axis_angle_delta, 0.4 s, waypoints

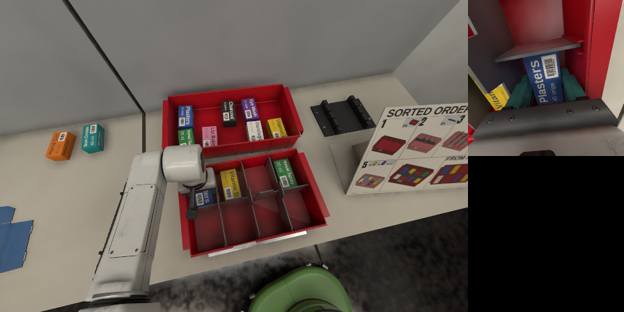R 675 200 838, 0 0 -100, 21 98 0, 56. Base. Head -24 65. Camera 498 170 1413, 39 -17 -90, -41 -91 0

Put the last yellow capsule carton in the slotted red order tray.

position: 0.3 -1.1 9.7
